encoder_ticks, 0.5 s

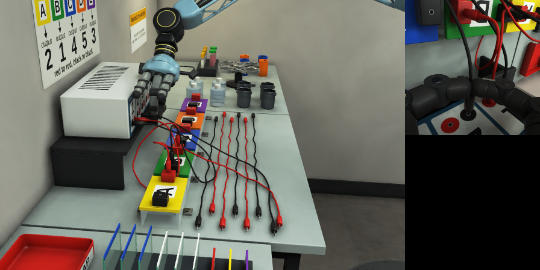R joints 17 69 51 78 -10 50 -95, 793 324 144, -18 60 -78, -31 72 63, 0, tips 0 -13 157, 30 126 156, 0 8 159, -30 126 156. Torso joints 579. Base. Camera 215 1235 550, 39 -83 -39, -90 -44 2
2239,2834,2626,2937,1931,2611,963,0,0,-13,157,30,126,156,0,8,159,-30,126,156,579,0,0,2048

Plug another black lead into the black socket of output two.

2236,2836,2627,2919,1930,2620,958,0,0,0,148,30,126,156,0,-14,144,-30,127,155,579,0,0,2048
